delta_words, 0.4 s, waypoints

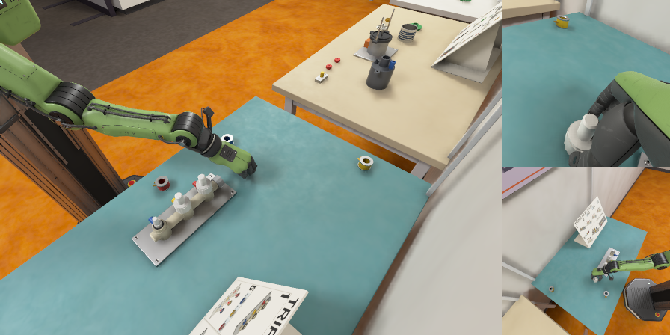R -47 622 506, 13 95 28, 90 0 -44, 22, tips 15 20 124, 15 71 125, 6 44 72, -10 40 64. Base. Camera 641, -3 77 63, 100 4 0

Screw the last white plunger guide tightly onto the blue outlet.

R up 25 tipaway 0 close 15t501518496i502482495m500500495r500500495 B499500500
